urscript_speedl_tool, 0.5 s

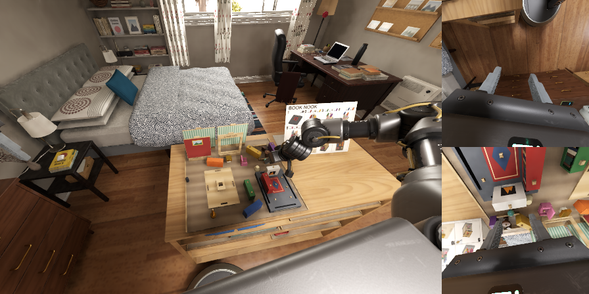R 255 591 469, -11 89 43, -97 0 -25, 56. L -445 255 182, 0 100 0, -18 0 -98, 59. Base. Head -15 47. Camera 717, 0 73 69, 100 0 0

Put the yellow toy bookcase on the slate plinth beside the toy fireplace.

speedl(in_tool([-0.169, 0.021, 0.115, -0.20, 0.61, -0.74]), a=5) # right
rq_move(143) # right
speedl(in_tool([0.000, 0.000, 0.000, 0.00, 0.00, 0.00]), a=5) # left
rq_move(118) # left
set_base([0.000, 0.000, 0.000])
set_head([0.00, 0.00])
